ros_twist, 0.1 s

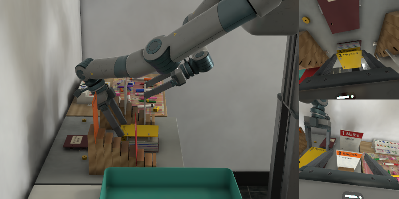R 465 -189 164, 88 0 -47, -1 -100 0, 128. L 564 5 76, -48 3 -88, -5 -100 0, 104. Base. Camera 477 1567 760, -1 -94 -34, -100 1 1

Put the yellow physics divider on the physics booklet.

right_twist: {linear: {x: 0.000, y: 0.000, z: 0.000}, angular: {x: 0.00, y: 0.00, z: 0.00}}
right_gripper: {position: 0.128}
left_twist: {linear: {x: 0.000, y: 0.000, z: 0.000}, angular: {x: 0.02, y: 0.00, z: -0.02}}
left_gripper: {position: 0.096}
cmd_vel: {linear: {x: 0.000, y: 0.000}, angular: {z: 0.00}}
